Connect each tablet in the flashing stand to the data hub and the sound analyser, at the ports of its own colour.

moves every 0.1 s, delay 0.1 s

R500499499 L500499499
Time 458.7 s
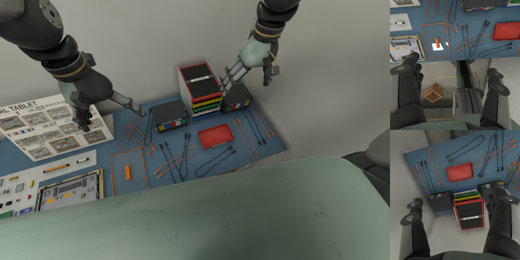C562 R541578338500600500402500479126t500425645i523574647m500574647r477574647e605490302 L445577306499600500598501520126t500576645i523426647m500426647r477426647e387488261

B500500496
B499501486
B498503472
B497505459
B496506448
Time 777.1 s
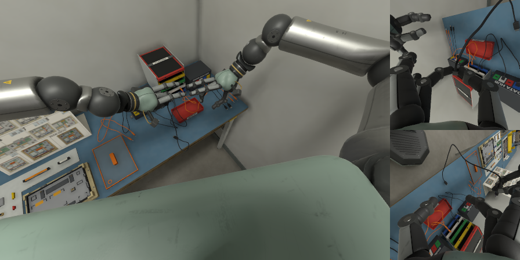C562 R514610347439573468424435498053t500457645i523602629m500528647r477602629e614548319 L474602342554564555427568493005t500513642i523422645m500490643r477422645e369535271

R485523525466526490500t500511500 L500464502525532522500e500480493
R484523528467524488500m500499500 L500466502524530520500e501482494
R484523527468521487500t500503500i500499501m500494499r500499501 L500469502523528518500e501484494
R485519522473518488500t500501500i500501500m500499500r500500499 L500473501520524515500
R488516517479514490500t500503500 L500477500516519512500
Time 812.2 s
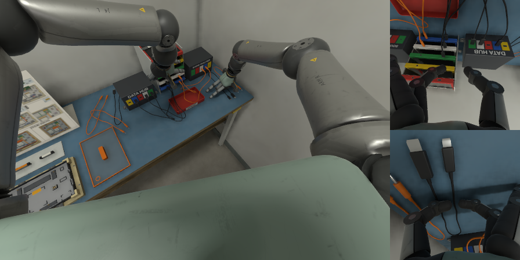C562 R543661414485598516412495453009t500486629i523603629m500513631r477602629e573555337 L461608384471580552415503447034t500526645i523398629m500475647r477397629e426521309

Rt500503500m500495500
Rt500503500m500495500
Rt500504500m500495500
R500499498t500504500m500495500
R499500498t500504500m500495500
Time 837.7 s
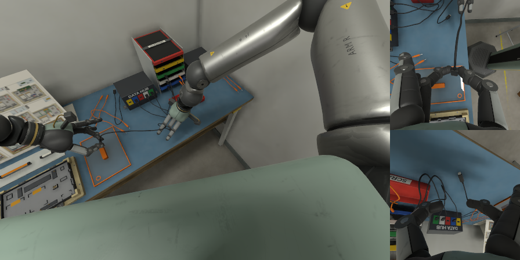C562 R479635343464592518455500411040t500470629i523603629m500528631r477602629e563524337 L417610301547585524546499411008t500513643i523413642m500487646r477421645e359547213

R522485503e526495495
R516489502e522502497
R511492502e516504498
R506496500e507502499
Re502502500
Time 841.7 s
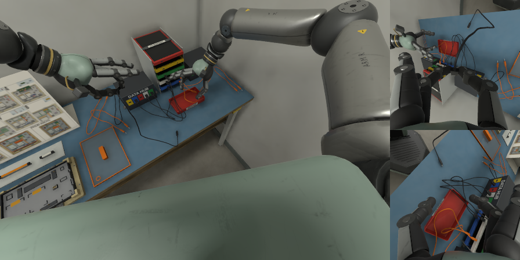C562 R494618370445576465416453529063t500453645i523602629m500534647r477602629e580537336 L441577334546582534424556466008t500513643i523413642m500487646r477422645e363522247

R492496488479514496500t500509500m500495500 L527473505523535515500e511481515
R489496485480513496500t500509500m500496500 L527472504523535515500e512480513
R489497484480512495500t500511500 L527473503523534516500
R490498484480510494500t500512500 L526475502522531515500
R491498486483508495500t500502499m500495499 L522478501519527513500
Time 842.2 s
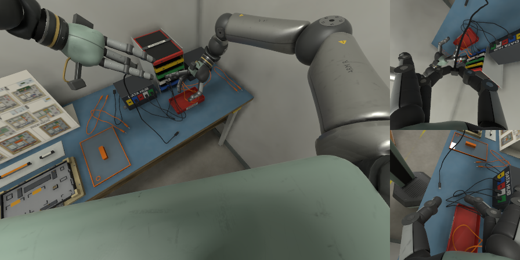C562 R488616364441564451425480563042t500466645i523602629m500525647r477602629e576544337 L455562337545580539414528542008t500514643i523413642m500488646r477422645e369510254

R491498488487507496500t500501500m500499500 L518481501516522511500
R492499489490505497500t500503500 L513484500511516508500
R493501490494503497500t500503500m500499500 L509486500507510506500
R494502492497501499500t500506499i500497502m500494498r500498502 L505488499504506503500e506490500
R494503492498501500500t500503500i500501500m500501500r500501500 L503489499503503502500e504493499
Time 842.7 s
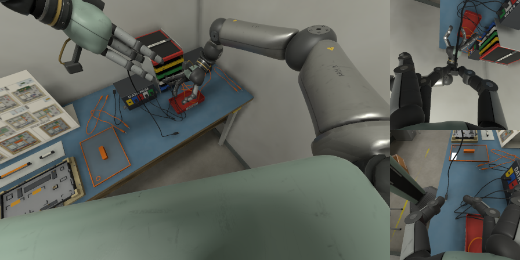C562 R484616358440558445431499573035t500471645i523602629m500523646r477602629e572549338 L463553338545579542430502571008t500514643i523413641m500488646r477422645e373503257

R494503492 L501489499e503496500
R494503492500500500500 L501489499500501500500e502497501
R494503492 L501489499
R493503492 L501490499
R493503493m500501500 L501490498
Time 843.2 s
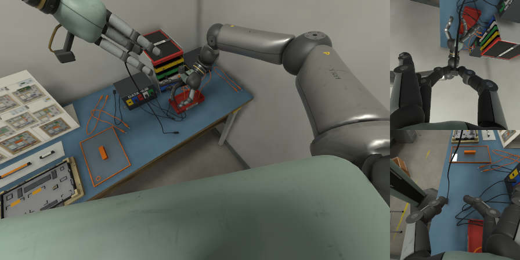C562 R480618354440557444432500573033t500473645i523603629m500524646r477601630e572552337 L463548338546578542432501573008t500514643i523413641m500488646r477422645e375500256

R493503492 L501489498
R494504491 L501489498
R494504492 L500489499
R494503493 L500489499
R493503492 L501490499
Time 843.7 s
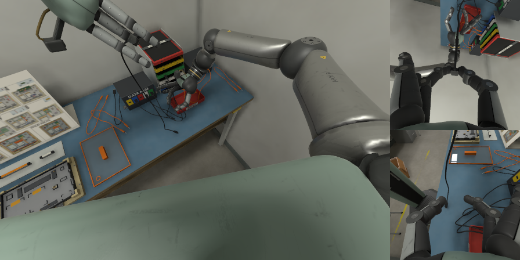C562 R476620351440557444432500573034t500473645i523603629m500525646r477601630e572555337 L463542338546578542432501573008t500514643i523413641m500488646r477422645e376499255

R493504492 L501489499
R494503493 L501489499
R494503493 L501489498
R494503492 L501490498
R494504492e496501501 L501489499
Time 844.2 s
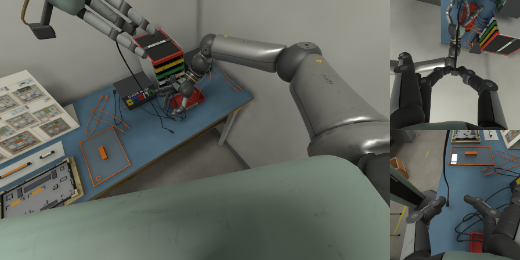C562 R472623347440557444432500573034t500473645i523603629m500525646r477601630e571558337 L463537338546578542432501573008t500514643i523413641m500488646r477422645e377497255

R494504492 L501489499
R494503493 L501489499
R495502493 L501488499
L501484499e506491498
R500500498 L501480498
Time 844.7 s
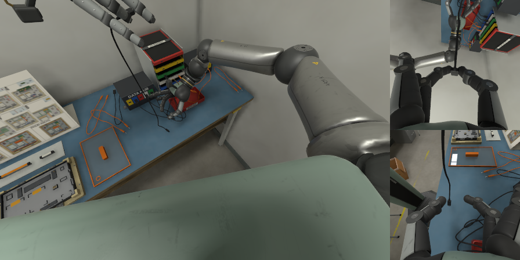C562 R469625344440557444432500573034t500473645i523603629m500525646r477601630e570559337 L463531338546578542432501573008t500514643i523413641m500488646r477422645e378494255

L501475498
L501473498
L501473499
L501475499
L501479499
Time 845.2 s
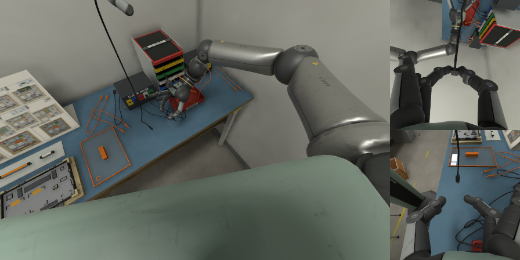C562 R469625344440557444432500573034t500473645i523603629m500525646r477601630e570560337 L463517338546578542432501573008t500514643i523413642m500488646r477422645e382489253

L501485499
hold
L501498498
hold
hold
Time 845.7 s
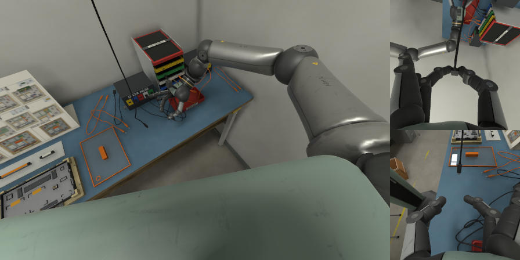C562 R469625344440557444432500573034t500473645i523603629m500525646r477601630e570560337 L463513338546578542432501573008t500514643i523413641m500488646r477422645e385486253

hold
L501499499
R501499499
hold
hold
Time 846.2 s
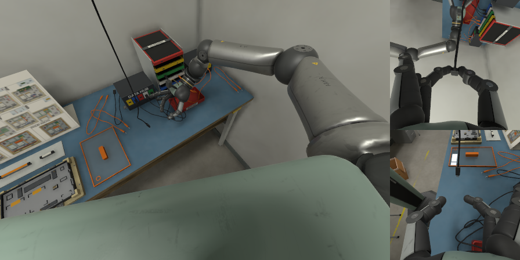C562 R469625344440557444432500573034t500473645i523603629m500525646r477601630e570560337 L463512338546578542432501573008t500514643i523413642m500488646r477422645e385486253

Lt500466479m500552451
hold
hold
hold
hold
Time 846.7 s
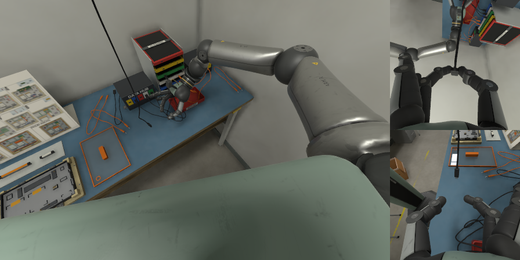C562 R469625344440557444432500573034t500473645i523603629m500525646r477601630e570560337 L463512338546578542432501573008t500514643i523413642m500488646r477422645e385486253

hold
hold
hold
hold
hold
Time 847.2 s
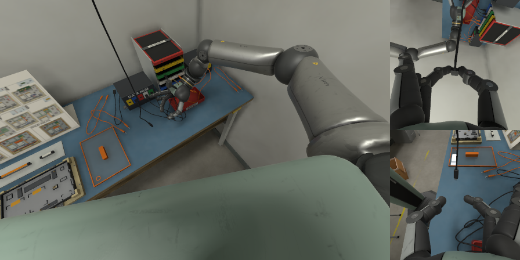C562 R469625344440557444432500573034t500473645i523603629m500525646r477601630e570560337 L463512338546578542432501573008t500514643i523413642m500488646r477422645e385486253

hold
hold
hold
hold
hold
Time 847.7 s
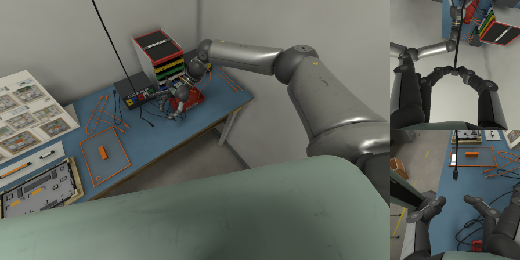C562 R469625344440557444432500573034t500473645i523603629m500525646r477601630e570560337 L463512338546578542432501573008t500514643i523413641m500488646r477422645e385486253

hold
hold
hold
hold
hold
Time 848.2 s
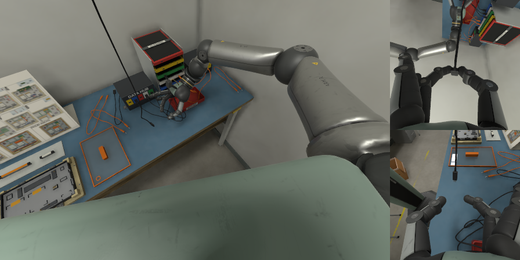C562 R469625344440557444432500573034t500473645i523603629m500525646r477601630e570560337 L463512338546578542432501573008t500514643i523413642m500488646r477422645e385486253

hold
hold
hold
hold
R497501494500505500500
R493503488500509500500
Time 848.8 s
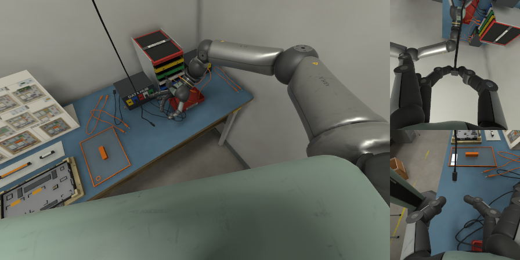C562 R469625344440557444432500573034t500473645i523603629m500525646r477601630e570560337 L463512338546578542432501573008t500514643i523413641m500488646r477422645e385486253

R489504483500511500500
R484503481500511500500
R480502481500508500500
R479501484500505501500
R482500487
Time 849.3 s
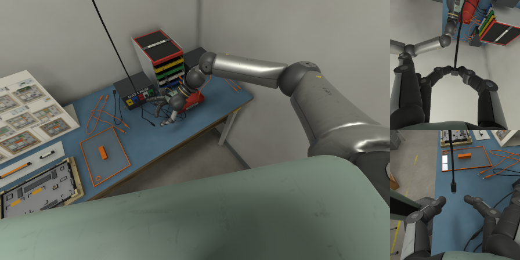C562 R461627336432558455446500584034t500473645i523603629m500525646r477601630e577569334 L463512338546578542432500573008t500514643i523413641m500488646r477422645e384486253

R487500491
R493499495
R499499497
hold
hold
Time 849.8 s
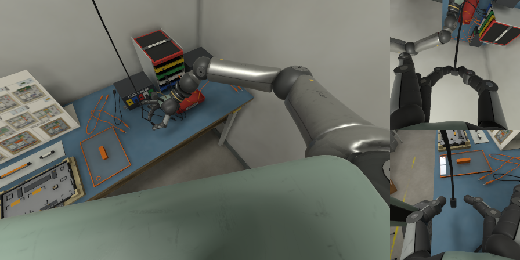C562 R455627332430557457447500585034t500473645i523603629m500525646r477601630e574572333 L463513338546578542432501573008t500514643i523413642m500488646r477422645e385486253

R502500499499501496500t500502500m500499500
R503501500499501493500t500501500
R503501500499501492500t500510497i500497502m500485496r500499500
R503501499499502493500t500502500i500500501m500499500r500501499
R502500499500501496500t500503500m500497500
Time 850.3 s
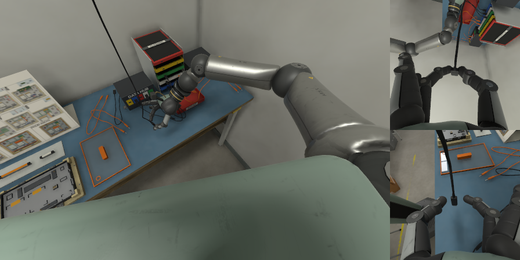C562 R456628332435562457449506586029t500475645i523602629m500522646r477601631e572570334 L463512338546578542432501573008t500514643i523413642m500488646r477422645e385486253

Rt500499501m500504502r500503498
Rr500504496
Rt500501500m500500501r500503498
Rt500505500m500496500
Rm500495500
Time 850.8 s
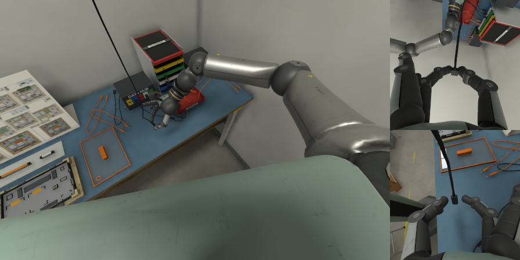C562 R457628332437564457450508586025t500478645i523602629m500521647r477602630e571569335 L463512338546578542432501573008t500514643i523413641m500488646r477422645e385486253

Rm500494500
Rt500505500m500495500
Rm500495500
Rt500505500m500494500 Lm500552450
Rt500505500m500495500
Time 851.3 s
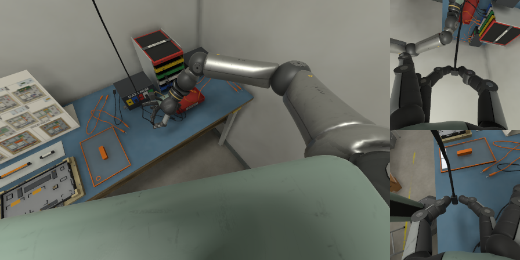C562 R456628332437564457450508586012t500484645i523602629m500514647r477602630e571569335 L463512338546578542432501573008t500514643i523413641m500488646r477422645e385486253

Rt500506498m500489496
Rt500521489i500495504m500467480r500498501
Rt500533478i500494505m500452459r500495504
Rt500537473i500494505m500449452r500493506
Ri500494505r500494505
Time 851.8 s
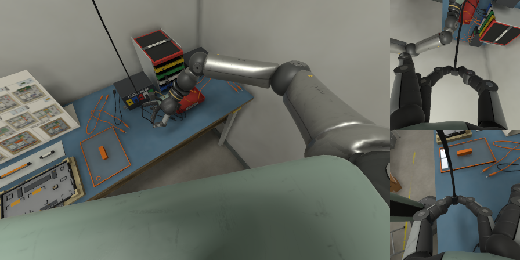C562 R456628332437564457450508586005t500487644i523599632m500511646r477598634e571569335 L463512338546578542432501573008t500514643i523413641m500488646r477422645e385486253

Rt500535475i500494505r500496503
Ri500493505m500448452r500496502
Rt500534476i500493504r500497502
Ri500494504r500498501
Ri500493504m500448453r500495503
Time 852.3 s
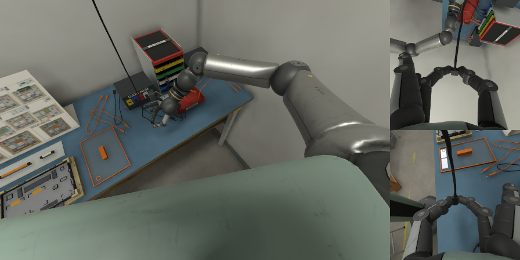C562 R456628332437564457450508586004t500489643i523590639m500511646r477589639e571569335 L463512338546578542432501573008t500514643i523413642m500488646r477422645e385486253

Ri500493504r500496503
R500499498i500495502m500448452r500496503
Ri500496502r500498501
Ri500497501r500502499
Ri500496502
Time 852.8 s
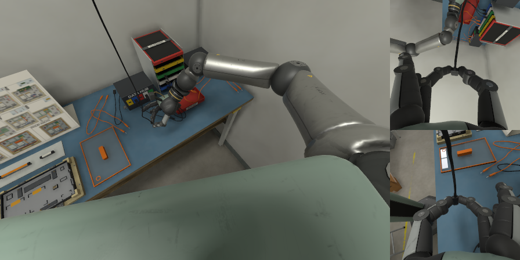C562 R456628332437564457450508586004t500489643i523581644m500511646r477586642e571569335 L463512338546578542432501573008t500514643i523413641m500488646r477422645e385486253

hold
hold
R503492499501500499500e501492502 L495505500
R505484500502499499500e503486503 L489511502
R508475501503499498500 L482518504
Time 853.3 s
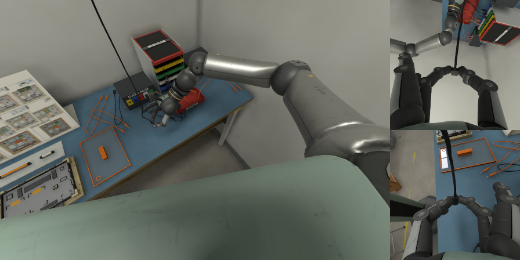C562 R457627332437565457450507586004t500489643i523578645m500511646r477587641e571568335 L462513339546578542432500573008t500514643i523413641m500488646r477422645e384487253

R511468501504498497500 L476524505
R513459502506497496500 L470530507e483518495
R515454503508496496500 L466534508500499500500e483520494
R518451508514493497500 L464537509500496501500e483522495
R519455512519488497500 L465537509500493501500e485521496
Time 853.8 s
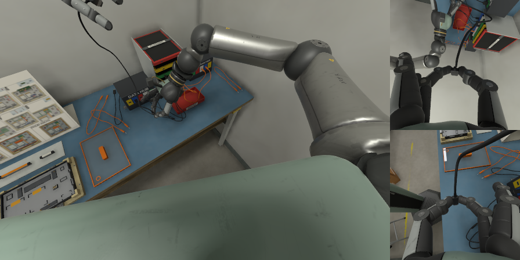C562 R463608334442572462446501584004t500489643i523577645m500511646r477587641e576554337 L447528342546578542431501573008t500514643i523413641m500488646r477422645e375496250

R520459518525484498500 L468534508499489501500e488517496
R519467521530481499500 L472530507498486501500e492512498
R517474524533479499500 L477524506498484502500
R515480524532478498500 L482519504499484502500
R516482525531477495500 L484519504500483501500
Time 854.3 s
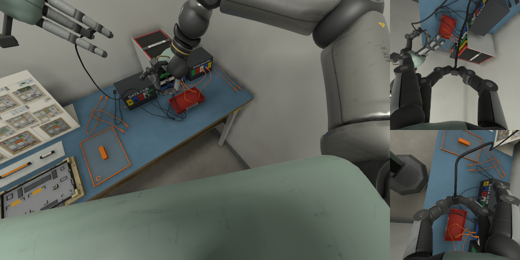C562 R473589345452587486424467556004t500489643i523577645m500511646r477587641e579531336 L430546347535580549418501557008t500514643i523413641m500488646r477422645e370505247

R515484524530477493500 L484518505500484501500
R514484524529476490500e496472493 L484517504500484501500
R513484524528476488500e493471492 L484518504500483500500
R513485525528474486500e491466489 L485522505501482499500
R512488525526473485500t500534477m500448451e492469489 L487527506501480499500
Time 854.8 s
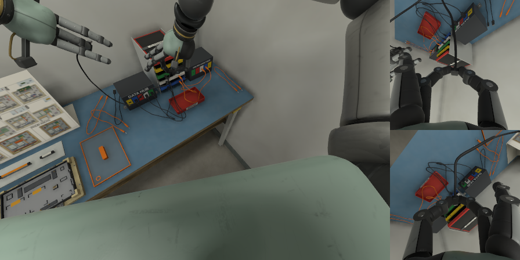C562 R480580360463591518407464494004t500489643i523577645m500511646r477587641e578516332 L420556350517580557404500528008t500514643i523413641m500488646r477422645e368508247

R510494525523470487500e498483493 L492537508500477499500
R507503523518468490500e506499498 L498546510499475498500
R504511521512469495500e511511502 L506551512498474497500t500467480m500552449
R500517515505472500500e512518505 L511551511498476497500
R497520510502475503500e510521506 L513551509499478497500
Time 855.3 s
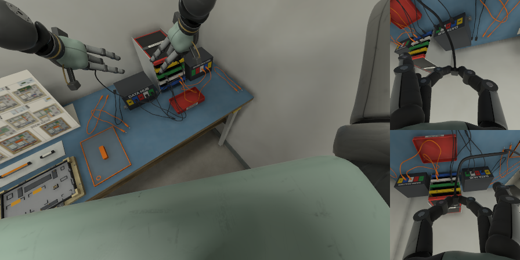C562 R484580374465587534424494436004t500489643i523577645m500511646r477587641e580509329 L416578356494581559401504484008t500514643i523413641m500488645r477422645e372509260

R495520507501479504500e509522506 L512550508500480497500
R495518504501484504500e505518505 L509545506500485498500
R497514503501488503500 L506540504500489498500
R498512501500491502500 L504535503500492498500e514515524
R498512500500494502500 L503532502500494499500
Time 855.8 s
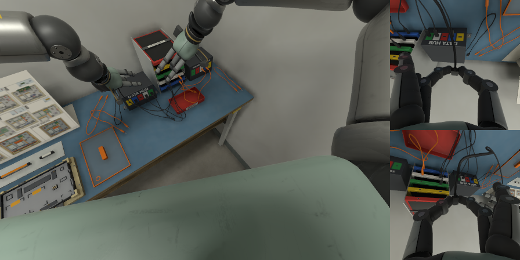C562 R480590378450584520452493413004t500489643i523577645m500511646r477587641e584518331 L420605360479582553412508453008t500514644i523413641m500488645r477422645e382514281

R499511500500496502500 L502532502500496500500
R500511500500497501500 L501532503500497500500
R500510500 L500531502
R499510499500499500500 L500532501
R500510498 L499532501e498530506
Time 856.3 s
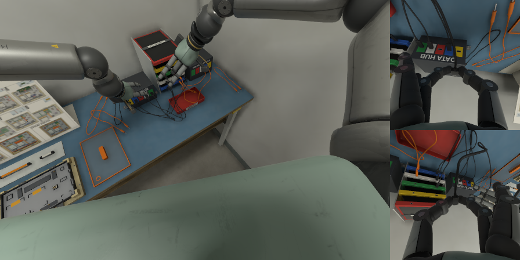C562 R480597378447583516459491409004t500489643i523577645m500511646r477587641e584523332 L421623362476582551416508446008t500514644i523413641m500488645r477422645e386524289

R500509499 L499531501
R500509499 L499530501
R501509499 L499528502
R501507498 L500522501
R501504499 L500514500
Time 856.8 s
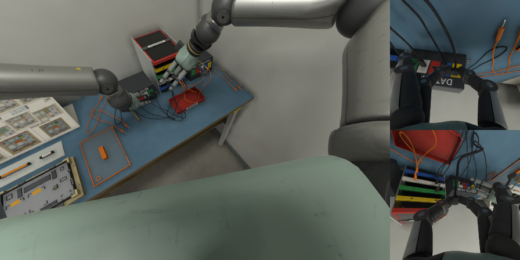C562 R480602378447583516460491409004t500489643i523577645m500511646r477587641e584526333 L420641364476583551416508446008t500514644i523413641m500488645r477422645e387537293

L500506499
L500502498
R500499498
hold
hold
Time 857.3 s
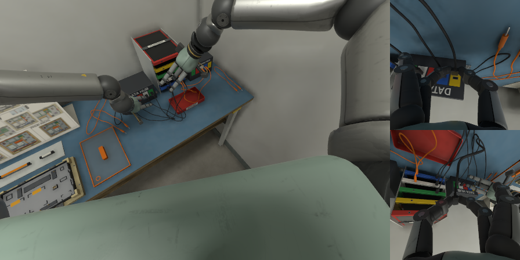C562 R480604378447583516459491409004t500489643i523577645m500511646r477587641e584527333 L420645364476582551416509447008t500514644i523413641m500488645r477422645e387540293

hold
Rt500533478m500448450 L500498499
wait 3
L498498501
L497497503501499501500
L496497503
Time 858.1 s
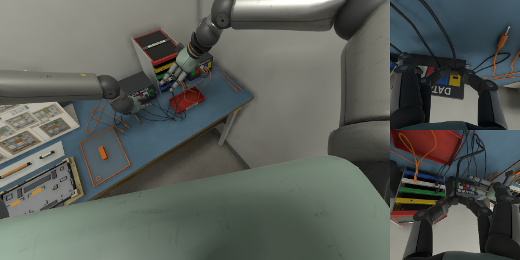C562 R480604378447583516459491409004t500489643i523577645m500511646r477587641e584527333 L419645364476582551416509447008t500514644i523413641m500488645r477422645e387540293

L497498503501500501500
L496498503
L497499503
L497500503
L498501503t500464475m500550456
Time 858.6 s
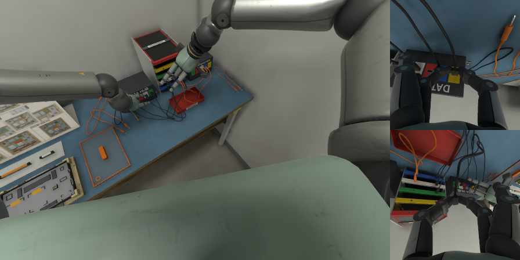C562 R480604378447583516459491409004t500489643i523577645m500511646r477587641e584527333 L417644367474581552416508446008t500514644i523413641m500488645r477422645e387540293

L498501503
L498501503
L498500503
L498499503
L498499503
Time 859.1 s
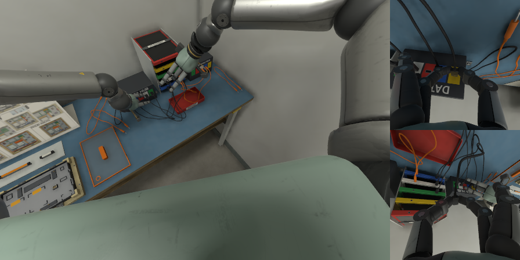C562 R480604379447583516459491409004t500489643i523577645m500511646r477587641e584527333 L416645369475582552416508447008t500513643i523413641m500487646r477422645e387540293

L498498503
L498498503
hold
hold
hold
